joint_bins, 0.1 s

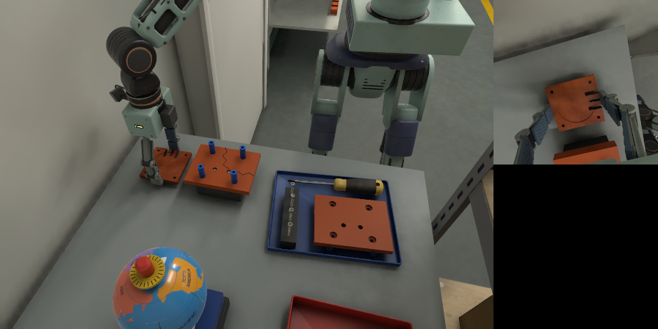R joints 59 68 13 57 -14 55 50, 427 -522 27, 0 -1 -100, -99 10 0, 93. Torso joints 396. Base. Camera 902 -241 589, -65 -12 -75, -14 99 -3

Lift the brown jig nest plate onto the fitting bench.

128 129 128 127 128 128 128 147 128 128 128 128
